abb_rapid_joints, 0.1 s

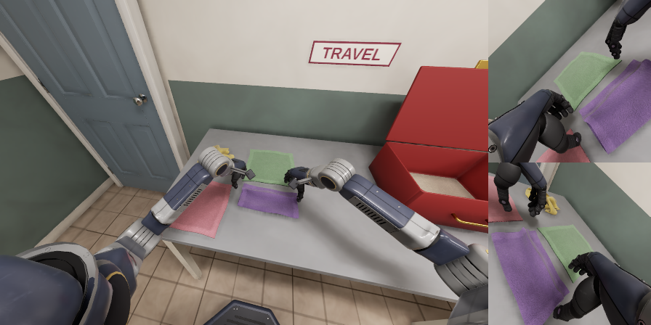R joints 40 67 -83 95 51 -63 26, 550 -92 887, 3 2 -100, 88 47 3, 80, tips 15 -1 125, 21 94 125, 4 94 125, -13 95 122, -27 95 107. L joints 35 45 -59 100 27 -82 23, 547 128 890, 4 -1 -100, -98 22 -4, 41, tips 15 -19 124, 21 -74 125, 4 -74 125, -13 -75 121, -28 -77 109. Torso joints 539. Base. Head 12 43. Camera 115 17 1406, 72 15 -68, 20 -98 0
T_ROB_R: MoveAbsJ [40.4,67.3,-83.1,94.6,51.3,-62.5,26.3], vmax, fine, tool0;
T_ROB_R: g_MoveTo 80.4;
T_ROB_R: Set_thumb [15.0,-1.0,124.7];
T_ROB_R: Set_index [20.8,94.3,125.4];
T_ROB_R: Set_middle [3.8,94.4,125.3];
T_ROB_R: Set_ring [-12.8,95.1,122.1];
T_ROB_R: Set_little [-27.5,94.8,107.1];
T_ROB_L: MoveAbsJ [35.1,44.8,-59.1,99.6,27.0,-82.3,23.4], vmax, fine, tool0;
T_ROB_L: g_MoveTo 40.5;
T_ROB_L: Set_thumb [15.4,-18.8,124.4];
T_ROB_L: Set_index [21.0,-74.4,125.4];
T_ROB_L: Set_middle [3.9,-74.3,125.0];
T_ROB_L: Set_ring [-12.6,-74.7,121.5];
T_ROB_L: Set_little [-27.7,-77.1,108.9];
Set_torso [538.7];
Set_base [0.0,0.0,0.0];
Set_head [11.6,42.6];

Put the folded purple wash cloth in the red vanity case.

T_ROB_R: MoveAbsJ [40.2,67.5,-82.9,94.4,51.7,-62.5,26.0], vmax, fine, tool0;
T_ROB_R: g_MoveTo 80.6;
T_ROB_R: Set_thumb [15.1,-0.9,124.8];
T_ROB_R: Set_index [20.9,94.7,125.4];
T_ROB_R: Set_middle [4.2,95.4,125.0];
T_ROB_R: Set_ring [-12.7,95.3,122.0];
T_ROB_R: Set_little [-27.6,95.3,106.8];
T_ROB_L: MoveAbsJ [35.4,44.9,-58.9,99.9,27.3,-82.7,23.2], vmax, fine, tool0;
T_ROB_L: g_MoveTo 40.6;
T_ROB_L: Set_thumb [15.3,-18.5,124.2];
T_ROB_L: Set_index [21.1,-74.7,125.5];
T_ROB_L: Set_middle [4.1,-74.9,125.3];
T_ROB_L: Set_ring [-12.5,-74.6,121.4];
T_ROB_L: Set_little [-27.9,-76.6,109.1];
